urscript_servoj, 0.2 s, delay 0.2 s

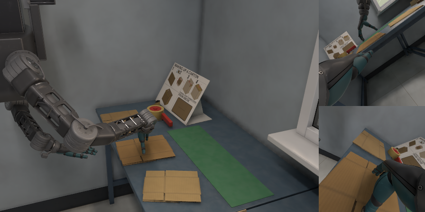R joints 39 41 -56 85 83 -58 -56, 522 -166 845, 2 -2 -100, 18 98 -1, 96, tips 16 -24 118, 21 106 124, 4 106 125, -13 107 122. L joints -22 4 -67 93 -74 -68 86, 202 -94 752, 29 0 -96, -96 -2 -29, 29, tips 56 -104 75, 27 -143 97, 5 -153 102, -17 -145 97. Torso joints 426. Base. Camera 178 -1431 1652, 29 86 -41, 95 -32 1
servoj([0.6734, 0.7240, -0.9829, 1.4825, 1.4530, -1.0053, -0.9753]) # right
rq_move(0) # right
set_thumb([0.016, -0.024, 0.118]) # right
set_index([0.021, 0.106, 0.124]) # right
set_middle([0.004, 0.106, 0.125]) # right
set_ring([-0.013, 0.107, 0.122]) # right
servoj([-0.3861, 0.0641, -1.1645, 1.6149, -1.2927, -1.1885, 1.4980]) # left
rq_move(177) # left
set_thumb([0.056, -0.104, 0.075]) # left
set_index([0.027, -0.143, 0.097]) # left
set_middle([0.005, -0.153, 0.102]) # left
set_ring([-0.017, -0.145, 0.097]) # left
set_torso([0.426])
set_base([0.000, 0.000, 0.0000])

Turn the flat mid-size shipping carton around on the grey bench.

servoj([0.7715, 0.6288, -1.0209, 1.3187, 1.4582, -1.1432, -1.0847]) # right
set_middle([0.004, 0.107, 0.125]) # right
servoj([-0.3858, 0.0650, -1.1631, 1.6169, -1.2903, -1.1872, 1.4961]) # left
rq_move(176) # left
set_ring([-0.017, -0.144, 0.098]) # left
set_base([0.000, 0.000, 0.0001])
